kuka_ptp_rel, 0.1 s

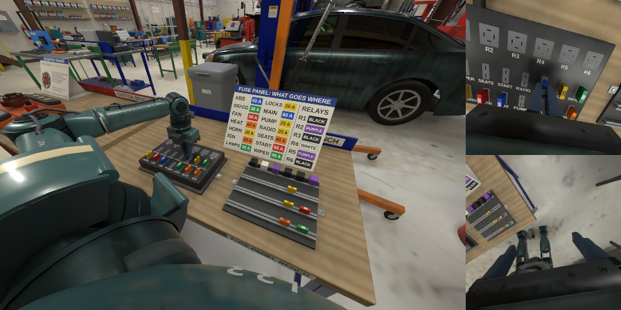R joints 153 35 -120 86 -42 105 -136, 393 -201 440, 0 0 -100, 0 -100 0, 110. L joints 118 99 -121 104 85 -88 25, 328 524 78, 0 1 -100, 31 -95 -1, 8. Torso joints 348. Base. Head 43 40. Camera 91 58 486, 56 52 -64, 68 -73 0

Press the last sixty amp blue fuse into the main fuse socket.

L: PTP_REL {A1 -0.28, A2 0.02, A3 -0.24, A4 0.13, A5 -0.11, A6 0.50, A7 0.14}
L: GRIP(0.0)
